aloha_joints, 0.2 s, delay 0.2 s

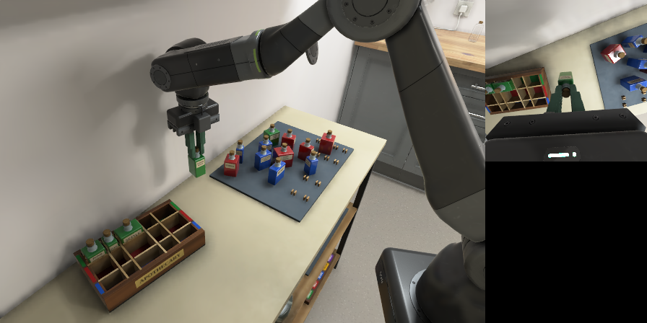R joints 16 48 61 0 70 24, 629 -236 181, 0 0 -100, -65 -76 0, 14. Torso joints 470. Base. Camera 432 375 638, 10 -79 -61, -99 -16 4
[0.286, 0.844, 1.068, -0.005, 1.228, 0.424, 0.13, 0.470, 0.000, 0.000, 0.000]

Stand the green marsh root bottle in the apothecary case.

[0.139, 0.903, 0.969, 0.000, 1.271, 0.512, 0.00, 0.470, 0.000, 0.000, 0.000]
